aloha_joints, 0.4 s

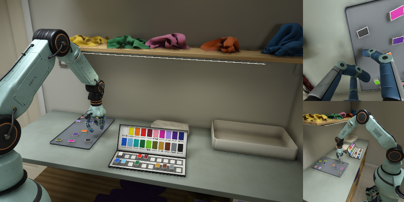R joints 8 39 95 1 40 -58, 515 -77 878, -1 0 -100, 65 76 -1, 46, tips 0 28 102, 28 16 147, -28 16 147. Torso joints 289. Base. Camera -494 -592 1476, 91 20 -36, 22 -98 2
[0.141, 0.676, 1.651, 0.017, 0.705, -1.018, 0.32, 0.000, 0.028, 0.102, 0.028, 0.016, 0.147, -0.028, 0.016, 0.147, 0.289, 0.000, 0.000, 0.000]

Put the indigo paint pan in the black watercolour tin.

[0.020, 0.824, 1.334, 0.010, 0.868, -0.609, 0.32, 0.000, 0.028, 0.102, 0.028, 0.016, 0.147, -0.028, 0.016, 0.147, 0.289, 0.000, 0.000, 0.000]
